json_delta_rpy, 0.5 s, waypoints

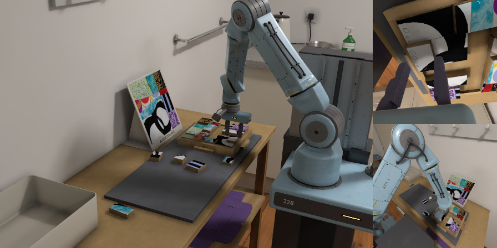R -121 -355 76, 1 -1 -100, -1 -100 1, 38. Camera 1424 166 757, -85 -38 -37, -42 91 3

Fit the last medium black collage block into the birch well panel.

{"arm": {"position": {"x": 85.3, "y": -68.7, "z": 15.3}, "rotation": {"roll": 0.3, "pitch": 0.3, "yaw": -32.0}, "grip": 0.80}}
